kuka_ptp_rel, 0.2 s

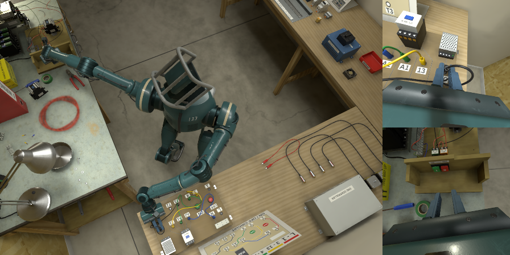R joints -13 127 -98 58 2 41 -147, -36 -871 191, -32 -46 -83, -82 57 0, 26. L joints 99 -6 -121 58 -112 85 -68, 639 69 80, 53 54 -65, 71 -70 0, 12. Torso joints 319. Base. Camera 665 229 1532, -38 -12 -92, -33 94 1

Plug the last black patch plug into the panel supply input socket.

L: PTP_REL {A1 0.02, A2 1.44, A3 2.06, A4 -0.47, A5 2.24, A6 -1.04, A7 -2.25}
L: GRIP(0.0)
